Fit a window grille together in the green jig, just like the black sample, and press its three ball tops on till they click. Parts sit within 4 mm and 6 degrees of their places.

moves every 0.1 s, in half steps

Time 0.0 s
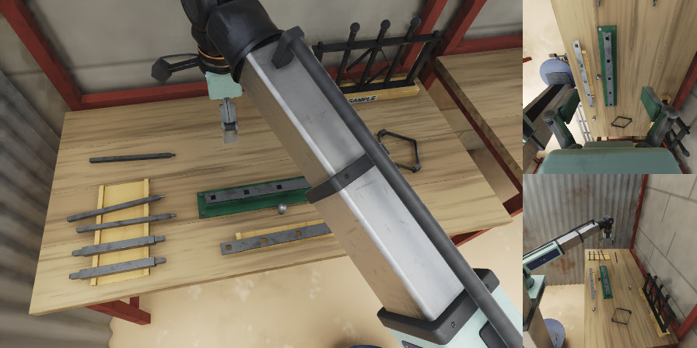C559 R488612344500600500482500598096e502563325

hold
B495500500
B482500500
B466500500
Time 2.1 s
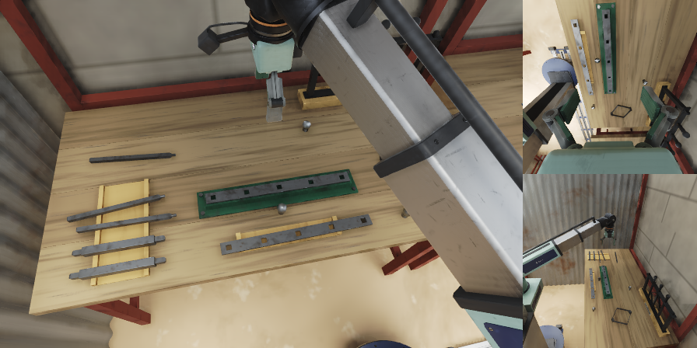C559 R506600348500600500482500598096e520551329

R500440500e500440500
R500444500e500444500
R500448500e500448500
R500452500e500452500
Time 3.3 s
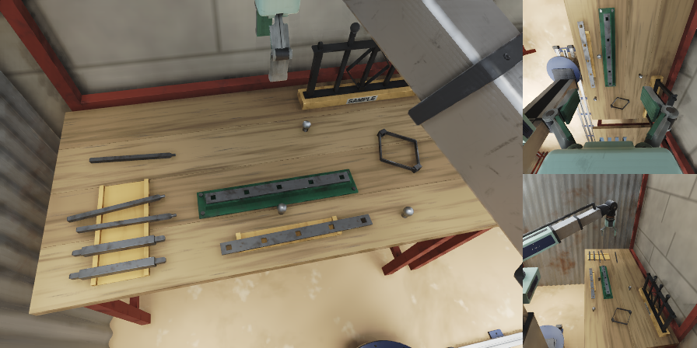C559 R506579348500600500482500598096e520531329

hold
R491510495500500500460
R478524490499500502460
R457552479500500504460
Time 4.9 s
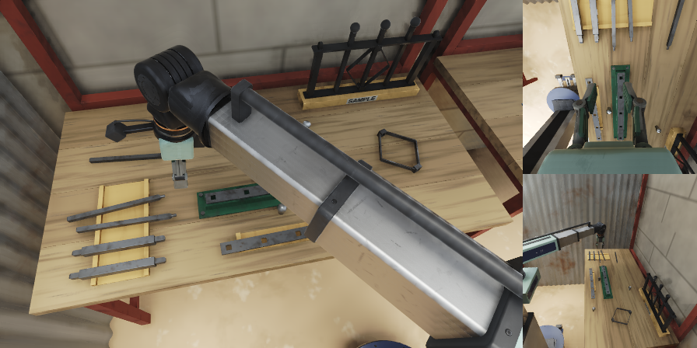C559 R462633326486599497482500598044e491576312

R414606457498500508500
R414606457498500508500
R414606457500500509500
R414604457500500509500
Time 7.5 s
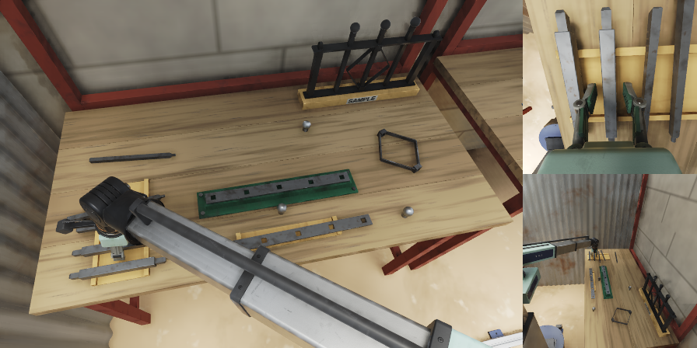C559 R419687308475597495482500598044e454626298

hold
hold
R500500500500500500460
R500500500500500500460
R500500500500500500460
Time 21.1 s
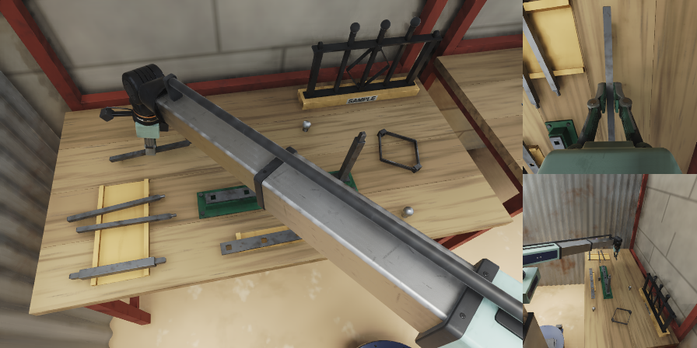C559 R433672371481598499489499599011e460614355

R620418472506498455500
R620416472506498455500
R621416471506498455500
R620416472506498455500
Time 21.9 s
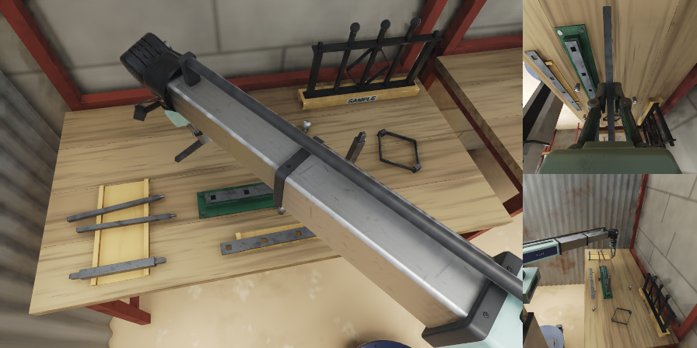C559 R473645362532594507486498599011e472591342

R625446473505498453500
R625462475505498453500
R627476476505498453500
R632492476505498453500
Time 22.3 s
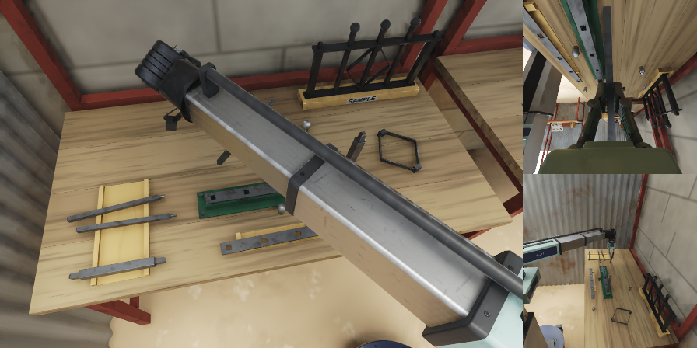C559 R495639358556582510484498599011e479590335

R633506477506498451500
R635520478506498451500
R634532480508498452500
R626536482507498454500
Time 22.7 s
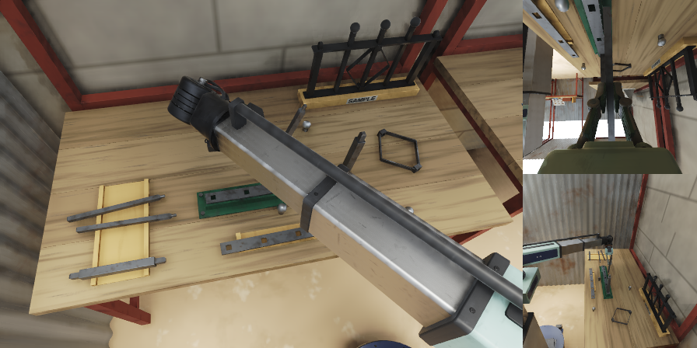C559 R517642354576563514483499598011e490601329

R614534483507498458500
R595528486504498463500
R577522488504498472500
R554516493502500480500
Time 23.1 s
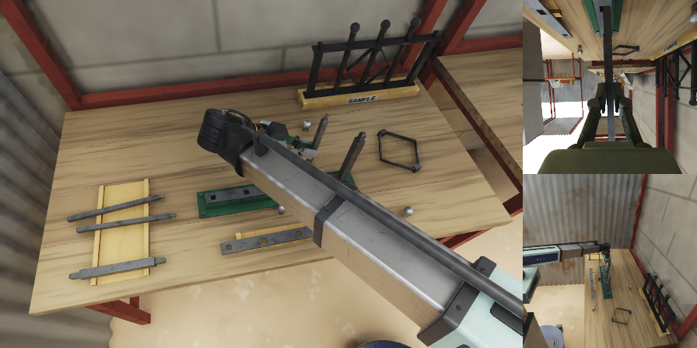C559 R533647352587547517481500598011e500615325

R537512495501500487500
hold
hold
hold
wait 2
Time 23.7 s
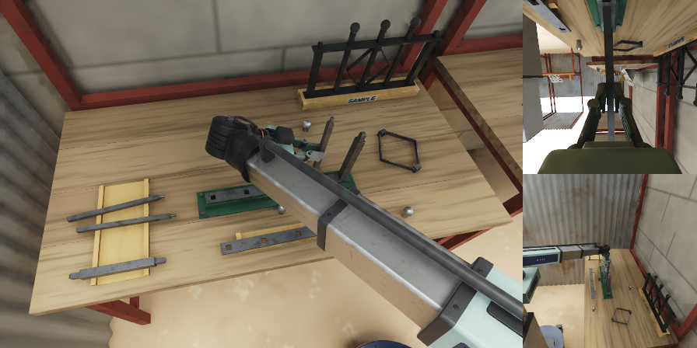C559 R537648352589543516482500598011e503618324

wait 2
R500504500501500498500
R501510498
R501516498
R501522498
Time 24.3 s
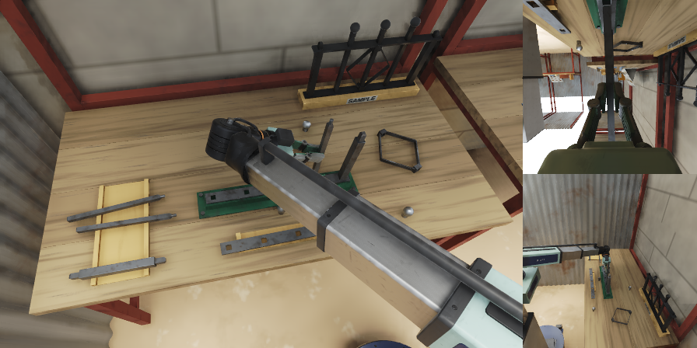C559 R537650351589542517482500598011e503620324

R500526500
R500528500
R500534500
R500536500
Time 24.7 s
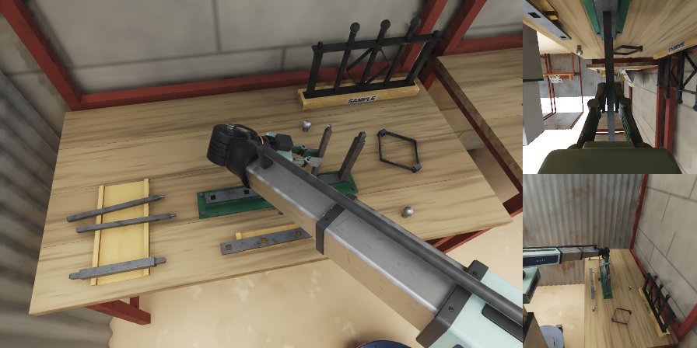C559 R537655352589542517482500598011e502624324

R500532500
R500524500
hold
hold
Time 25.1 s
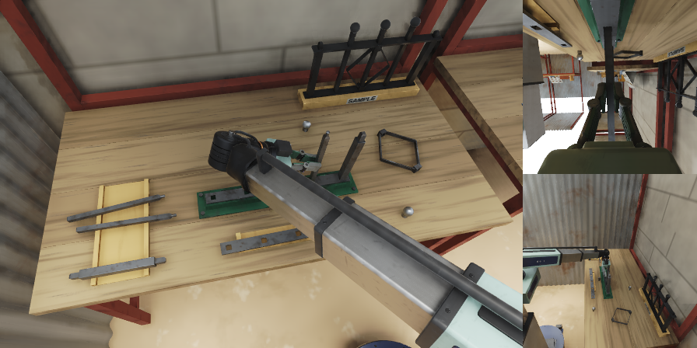C559 R537659351589542517482500598011e502628324

hold
R500504500500500500526
hold
hold
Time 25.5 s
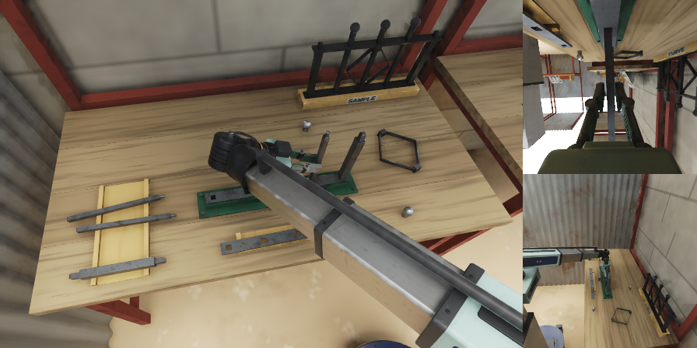C559 R537659351589542517482500598027e502629324

hold
hold
hold
hold
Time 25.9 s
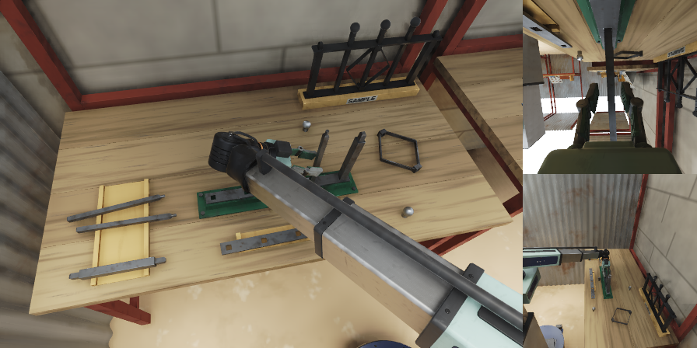C559 R537660351589542517482500598038e502629324

hold
hold
R480500496499500502500
R458502493500500504500
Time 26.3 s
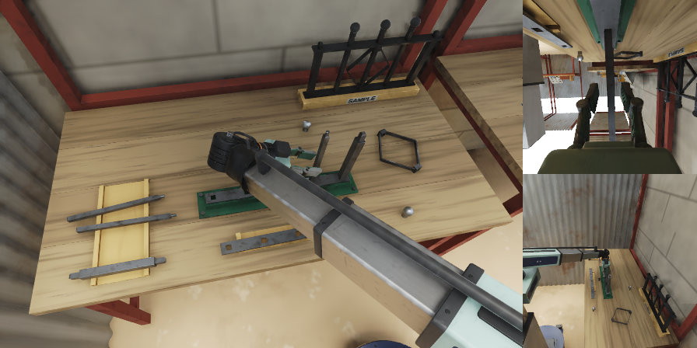C559 R535660351589542517482500598038e502629324

R426506489497498514500
R406510489495498525500
R390514488491498536500
R381518487489498542500
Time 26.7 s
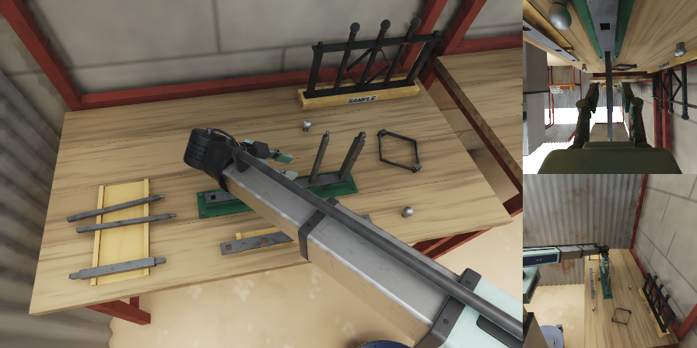C559 R519661349582556516480500598038e492625323

R380520486488498546500
R377520487488496546500
R380518486488496546500
R379518488488496546500
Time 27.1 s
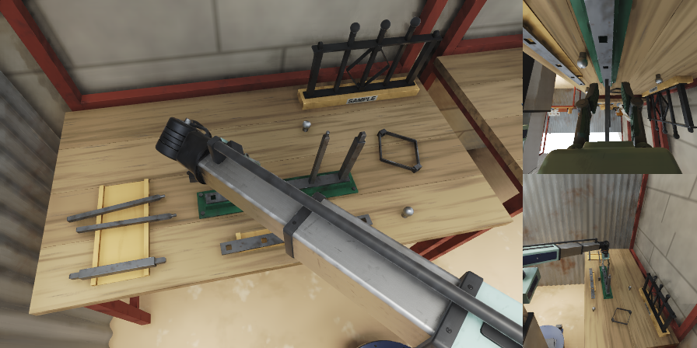C559 R499665347564576513478502598038e482618323

R380518486488498546500
R378520485488498546500
R378520485488498546500
R377518487488496546500
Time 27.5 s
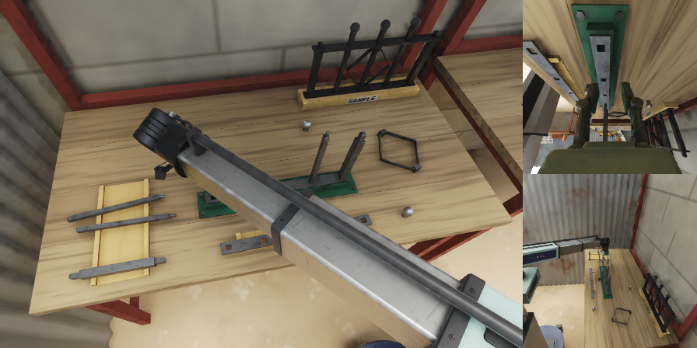C559 R478668344542590508476502597038e474613324

R379516488489496549500
R379516488489496549500
R377518487489496549500
R378518485488496546500
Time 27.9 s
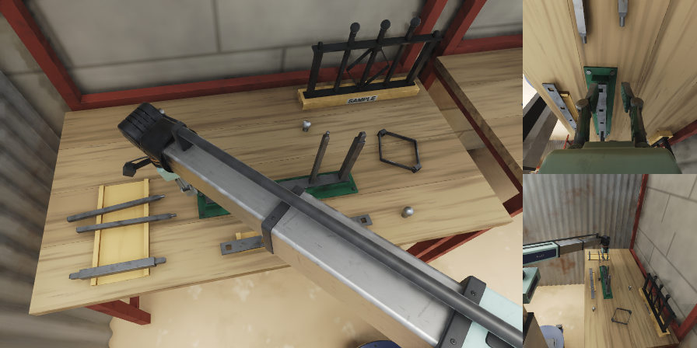C559 R457671342516599503473501596038e468611325

R380518486488498546500
R383516488489498544500
R392514489490498543500
R403512490490498538500
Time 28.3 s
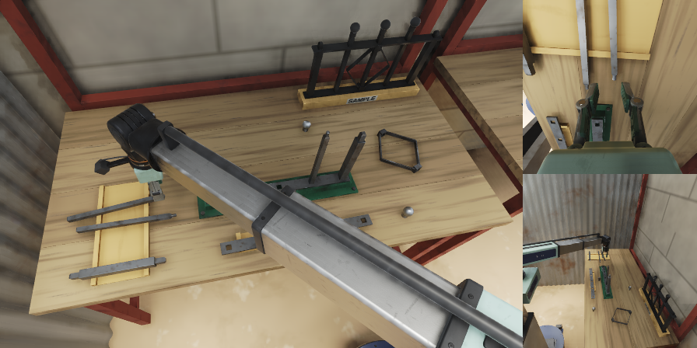C559 R438673340491600497472501596038e463612326

R420512492492498532500
R437510495493498526500
R456508497497498519500
R472504496498498512500
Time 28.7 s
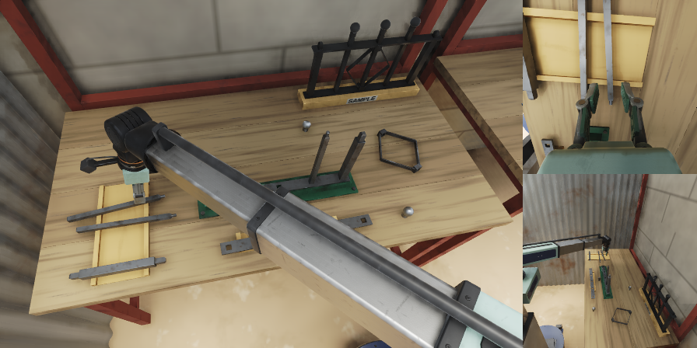C559 R427675339477597493471500596038e460615328

R486502497
R494500499
hold
hold
R490504497500500500496
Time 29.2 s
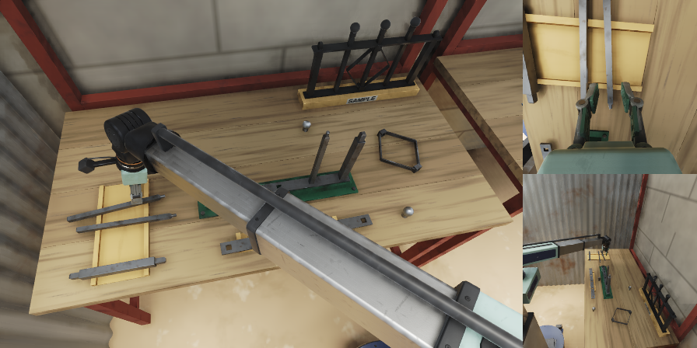C559 R426675339475597492470500595038e459616328

R479512493
R459526487
R442538482500500500506
R432546479
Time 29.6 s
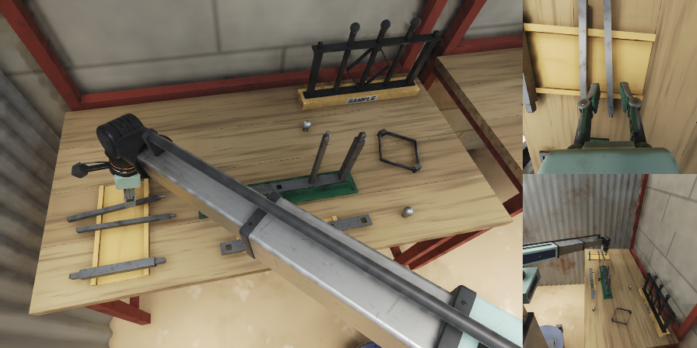C559 R420678337475597492470500595034e454619326

R432548479500502500500
R451544485
R473534492
R492520498
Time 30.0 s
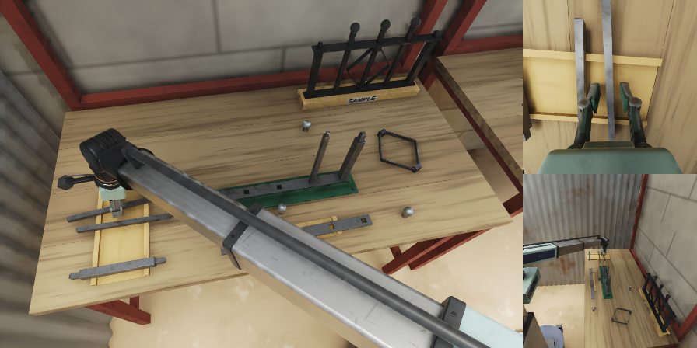C559 R411686334475597492471500596034e445626324

R498510499
hold
hold
hold
R500500500500500500466
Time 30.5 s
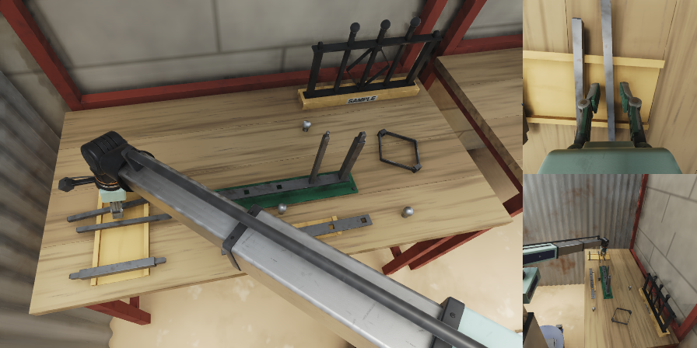C559 R411687334475597492471500596034e445627324

hold
hold
hold
hold
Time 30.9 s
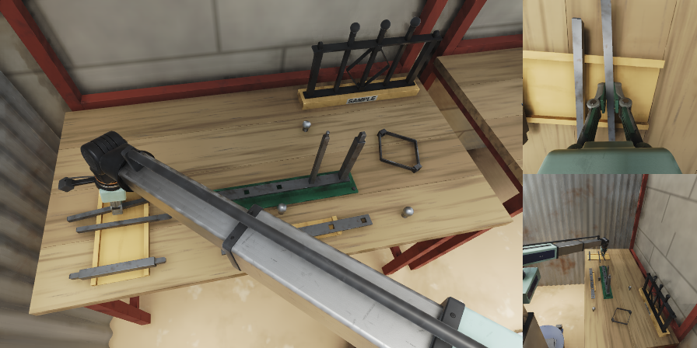C559 R411687334475597492471500596011e445627324

hold
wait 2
R506482501503498499500
R517464502506496497500
R546446507514488492500
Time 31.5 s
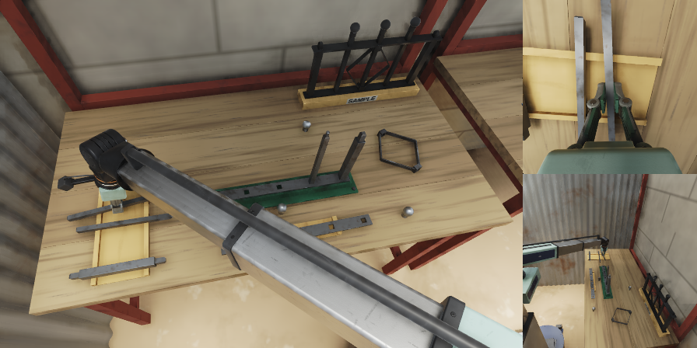C559 R413684334476597494470498595011e446625324

R576434512524482486500
R598432517530476482500
R607432518534474480500
R607432518534474480500
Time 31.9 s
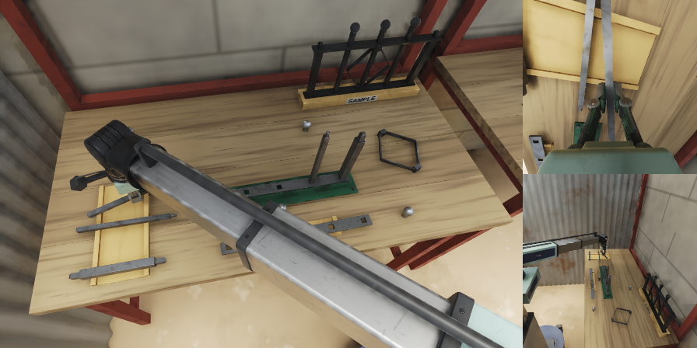C559 R428673337486599508456486589011e455614319

R607432518534474480500
R607432518534474480500
R608432518535474478500
R607432518535474478500
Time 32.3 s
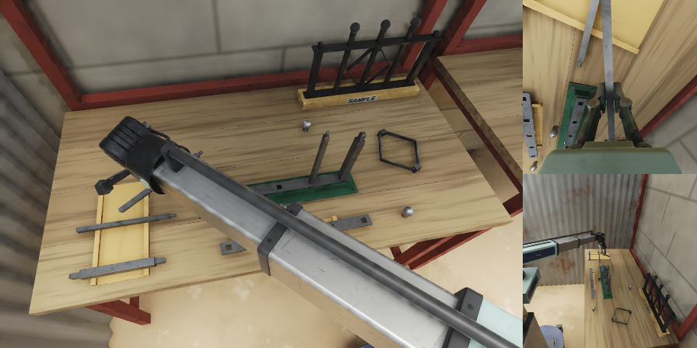C559 R447662340495596527441476577011e468605311

R607434518535474478500
R604434518534474480500
R604434518534474480500
R601440515534474480500
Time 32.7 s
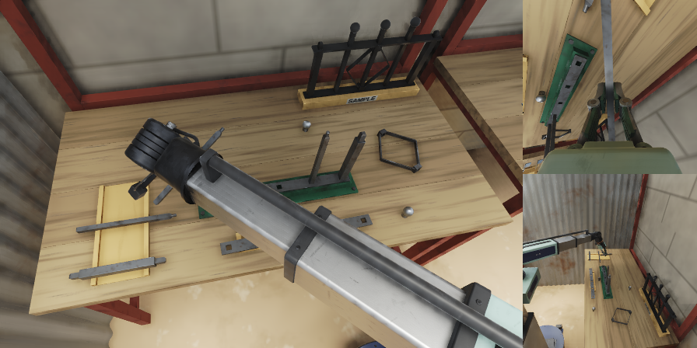C559 R464651343501589545427470561011e482598304

R600448514535474478500
R596458512535474478500
R590466511535474478500
R584476509534474480500
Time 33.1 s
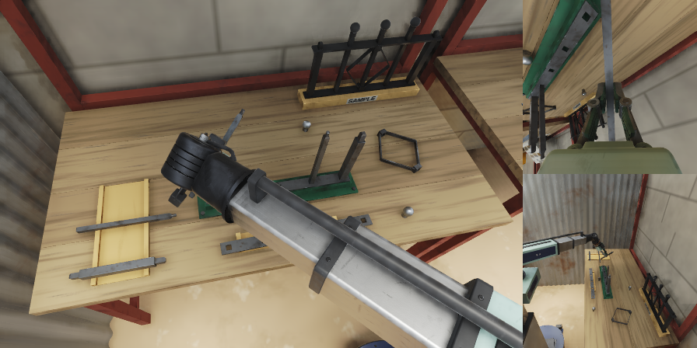C559 R480644345503578562415469543011e497596296

R580484508534474480500
R577492506534474480500
R572500503534474480500
R568508501534474480500
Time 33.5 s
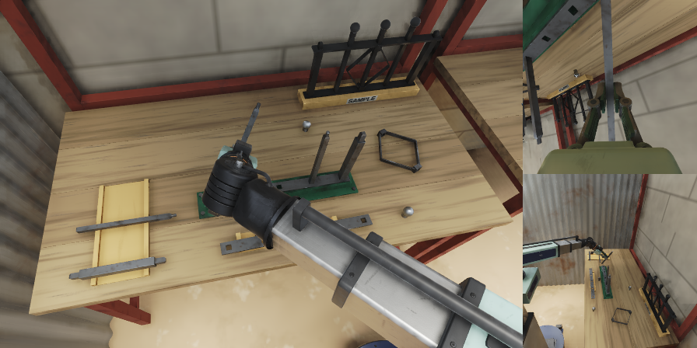C559 R493643346501564577406474523011e510601288

R566512500534474480500
R566516500534474480500
R566516500534474480500
R564516499534474480500
